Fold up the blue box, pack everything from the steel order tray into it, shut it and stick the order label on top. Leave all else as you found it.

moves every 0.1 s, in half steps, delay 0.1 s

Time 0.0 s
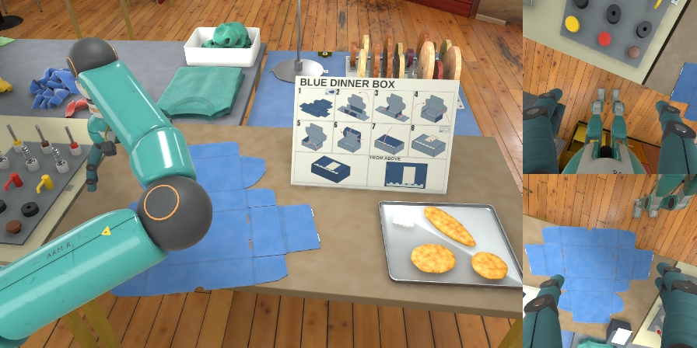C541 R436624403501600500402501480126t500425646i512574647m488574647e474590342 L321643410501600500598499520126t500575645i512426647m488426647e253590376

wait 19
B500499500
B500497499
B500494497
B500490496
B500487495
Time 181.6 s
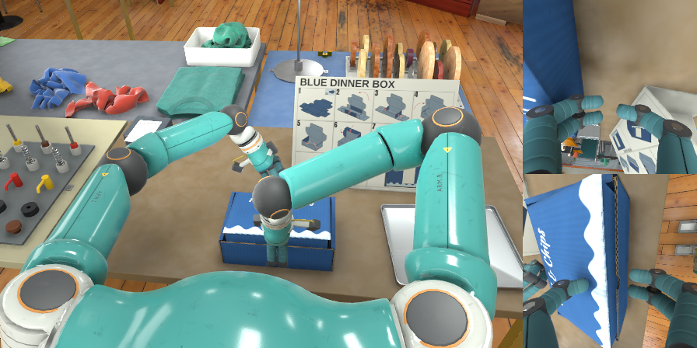C541 R507675402505593537489537408050t500464631i512532630m488530630e575597387 L510683454550587494502505600016t500517629i512484630m488484631e433622401

R500530494497500500500 L472466508
R500526497 L467456511
R498522499 L468458509
R500514500t500502500 L468458509
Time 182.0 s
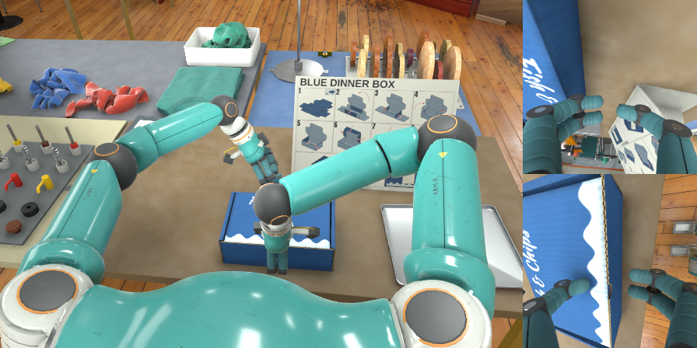C541 R507680401505594535489535407048t500466631i512532630m488530630e574601388 L505676456550587494502505600016t500517629i512484630m488484631e429619402

L470464511
L481476507
Rt500503500
Rt500504500
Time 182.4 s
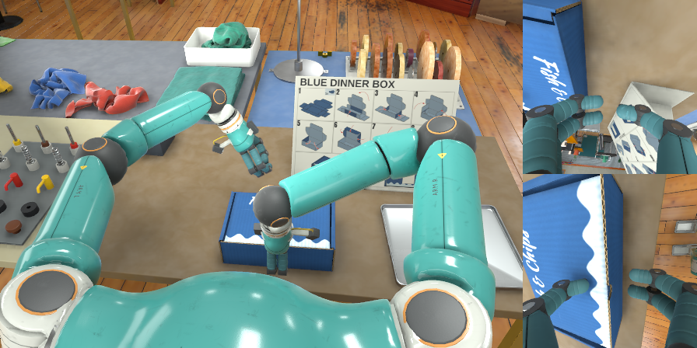C541 R507681401504593535489536407049t500465630i512532630m488530630e574602388 L499670457550587494502505600016t500517629i512484630m488484631e425616401

hold
R500510497
Rt500505500
R503496497t500511500i500492500m500492500 L479498506506500502500t500502500i500498500m500498500e480488499
R507470495t500514501i500488501m500489501 L440498517518498507500e443480493
R513450501497502500500t500512500i500488500m500489500 L410494525523494510500e420478486
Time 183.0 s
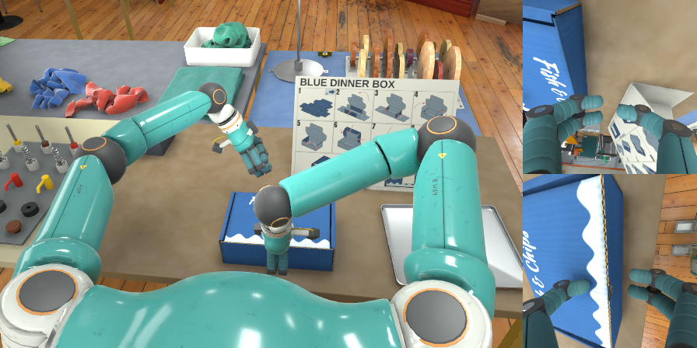C541 R507681401504594535489535407045t500468629i512530630m488529630e574601388 L498670458549587496502504600017t500517629i512483630m488484631e423615401

R519450509497506503500t500509500i500488500m500488500 L404494525526494510500e419480480
R525466517493514508500t500507500i500493500m500495500 L405498524526494510500e425484477
R533480523488524511500t500506500i500495500m500495500 L407498525525494511500e430486474
R536488529485530511500t500497500i500499500m500499500 L407498525525494511500e434486472
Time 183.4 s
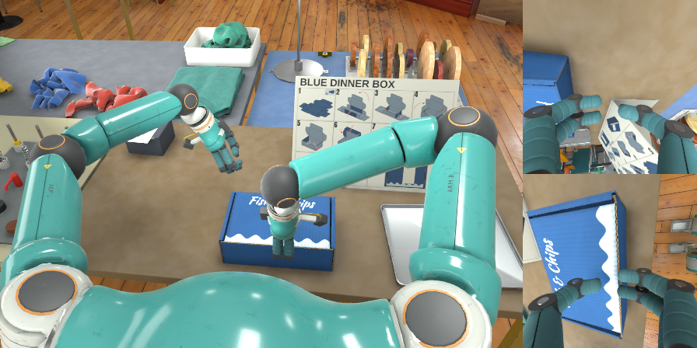C541 R511671403504595532483532407017t500482630i512516631m488516630e581595385 L477669464542589515498484599020t500519630i512482630m488482631e405610397

R539492531485530511500t500500498i500494498m500494498 L407498525526494510500e438488470
R539492531487530512500t500501500i500497500m500498500 L407496525526494510500e443490469
R540494530487530512500t500505500 L407496525525494511500e447490467
R542496528487530512500t500505498i500497499m500497499 L407500525525494511500e449494467
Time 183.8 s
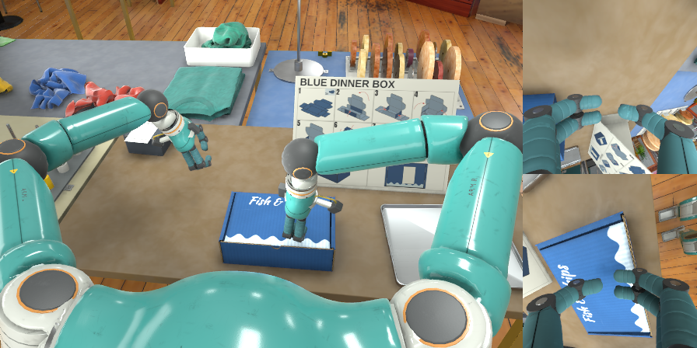C541 R520669409501598521460519411012t500483629i512512630m488512630e590596380 L456668470534588534496465594020t500519630i512482630m488482631e392607390

R539492531487530512500t500511494i500491496m500491496 L405498526526496510500e452496466
R539494531485532511500t500501499i500498499m500499499 L405498526526496510500e457498468
R540494530485532511500t500498503i500503502m500503502 L407498525525494511500e461496466
R540494530488530511500 L407498525525494511500
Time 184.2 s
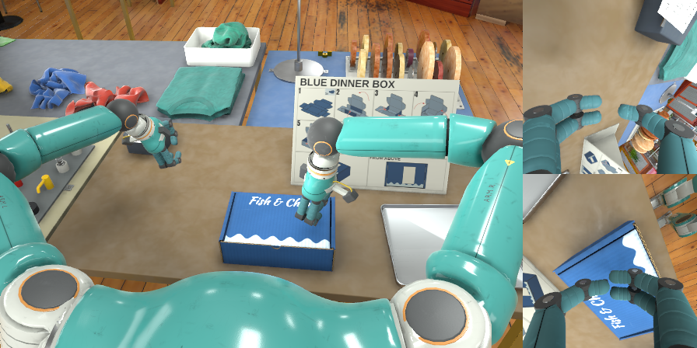C541 R529668415495599510438505422000t500491626i512507628m488507628e597597376 L435667476526581552496447585020t500519630i512482630m488482631e381606383

R540494530488530511500t500498502 L407496528526494510500
R539496528485530511500 L407500525526494510500
R540494530487530512500 L405498526526494510500
R540494530487530512500 L411500529526494510500
